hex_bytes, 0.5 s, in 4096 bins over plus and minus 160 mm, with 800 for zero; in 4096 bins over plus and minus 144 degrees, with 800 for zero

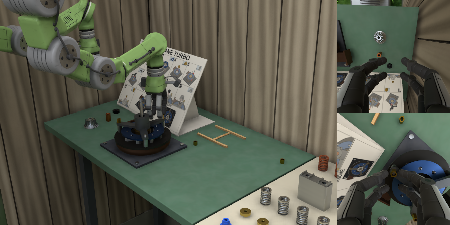R -62 673 1550, 0 100 0, -22 1 -97, 20, tips 18 -18 146, 18 18 147, -18 18 147, -18 -18 147. L -326 588 1766, 0 100 0, -64 0 77, 29, tips 19 23 147, 18 -22 147, -18 -23 146, -18 23 147. Base. Camera 773, -1 40 92, 100 3 0

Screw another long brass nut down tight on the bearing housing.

86E8C17FD8027FC4BBD72800800800800800800800800800800800800800800800800800800C59800800800800800800800800800800800800800800800
